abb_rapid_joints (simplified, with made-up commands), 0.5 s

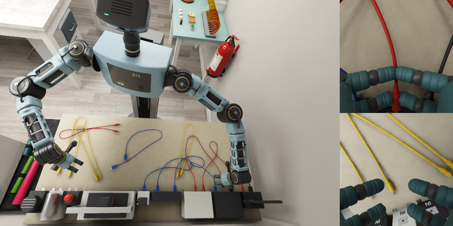R joints 69 43 -81 91 74 -84 -30, 504 -200 101, 0 0 -100, 22 98 0, 26, tips 19 -21 109, 19 21 109, -19 21 109, -19 -21 109. L joints 33 75 -55 58 90 -65 -99, 391 623 22, 2 0 -100, -22 98 -1, 0, tips 19 5 108, 19 -7 108, -19 -11 108, -19 11 108. Torso joints 796. Base. Camera 549 212 984, -47 1 -88, -22 97 13
T_ROB_R: MoveAbsJ [68.8,43.4,-81.1,90.9,74.4,-84.3,-30.2], v10, fine, tool0;
T_ROB_R: g_MoveTo 26.4;
T_ROB_R: Set_thumb [18.6,-21.3,109.3];
T_ROB_R: Set_index [18.6,21.4,108.9];
T_ROB_R: Set_middle [-18.6,21.2,109.1];
T_ROB_R: Set_ring [-18.6,-21.3,109.2];
T_ROB_L: MoveAbsJ [33.5,75.0,-54.5,58.1,90.1,-65.4,-98.7], v10, fine, tool0;
T_ROB_L: g_MoveTo 0.0;
T_ROB_L: Set_thumb [18.6,5.0,107.8];
T_ROB_L: Set_index [18.6,-6.6,107.6];
T_ROB_L: Set_middle [-18.6,-10.7,107.7];
T_ROB_L: Set_ring [-18.6,10.6,107.7];
Set_torso [796.0];
Set_base [0.0,0.0,0.0];

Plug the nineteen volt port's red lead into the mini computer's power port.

T_ROB_R: MoveAbsJ [68.8,43.4,-81.1,90.9,74.4,-84.3,-30.1], v10, fine, tool0;
T_ROB_R: g_MoveTo 26.7;
T_ROB_R: Set_thumb [18.6,-21.2,109.4];
T_ROB_R: Set_index [18.6,22.4,108.4];
T_ROB_R: Set_middle [-18.6,21.0,109.0];
T_ROB_R: Set_ring [-18.6,-21.0,109.0];
T_ROB_L: MoveAbsJ [37.1,71.9,-54.4,54.5,86.9,-68.8,-99.5], v30, fine, tool0;
T_ROB_L: g_MoveTo 0.4;
T_ROB_L: Set_thumb [18.6,-1.8,103.0];
T_ROB_L: Set_index [18.6,3.1,99.9];
T_ROB_L: Set_middle [-18.6,-0.5,100.6];
T_ROB_L: Set_ring [-18.6,0.5,100.6];
Set_base [0.2,0.0,0.0];
